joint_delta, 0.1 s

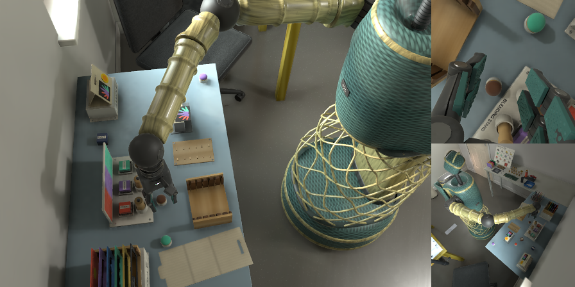R joints 103 0 74 63 114 77 -45, 836 247 109, -3 13 -99, 97 26 0, 51. Torso joints 538. Camera 763 769 1240, -9 -51 -85, -98 18 -1

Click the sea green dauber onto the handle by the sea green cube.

R483527522525514445549500
